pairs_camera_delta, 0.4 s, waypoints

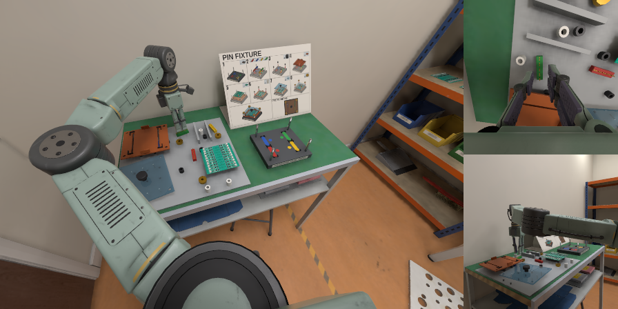R -214 -124 703, 1 67 74, 53 62 -58, 26. Base. Camera 503, 0 -67 -74

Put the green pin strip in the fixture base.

position x=+2 y=+20 z=+28 rotation rx=+0.6 ry=-0.6 rz=-0.3
